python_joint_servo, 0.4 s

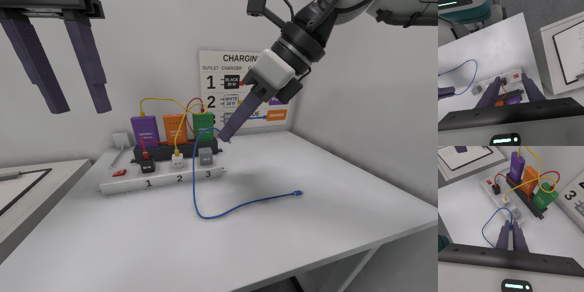R joints 142 36 -109 97 -47 64 -1, 464 -39 143, 31 50 -81, 85 -52 0, 10. L joints 151 25 -119 64 -42 116 36, 421 210 215, -1 0 -100, 0 100 0, 59. Torso joints 110. Base. Head -3 26. Camera 162 -5 261, 90 -5 -44, -5 -100 0
right.servo_j([2.487, 0.625, -1.896, 1.690, -0.818, 1.113, -0.021])
right.gripper.move(0.010)
left.servo_j([2.630, 0.433, -2.069, 1.114, -0.729, 2.017, 0.630])
left.gripper.move(0.059)
torso.move(0.110)
base.move(0.000, 0.000, 0.000)
head.move(-0.054, 0.457)

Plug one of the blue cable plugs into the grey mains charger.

right.servo_j([2.702, 0.604, -2.007, 1.975, -1.151, 0.858, 0.715])
right.gripper.move(0.000)
left.servo_j([2.630, 0.435, -2.070, 1.121, -0.730, 2.013, 0.632])
torso.move(0.112)
head.move(-0.055, 0.457)
